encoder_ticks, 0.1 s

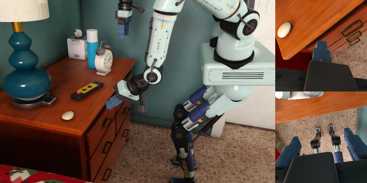R joints -25 41 -3 80 -23 60 33, 429 -18 379, 0 0 -100, 0 -100 0, 94. L joints 34 40 -7 118 -39 -40 -54, 369 382 198, 71 -2 -70, -55 -63 -54, 0. Torso joints 277. Camera 126 1066 630, 17 -87 -46, -97 -22 5
1766,2519,2016,2956,1786,2736,2422,94,2430,2508,1968,3390,1602,1596,1439,0,277

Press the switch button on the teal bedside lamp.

1766,2519,2016,2956,1786,2736,2422,94,2379,2473,1950,3357,1589,1641,1381,0,277
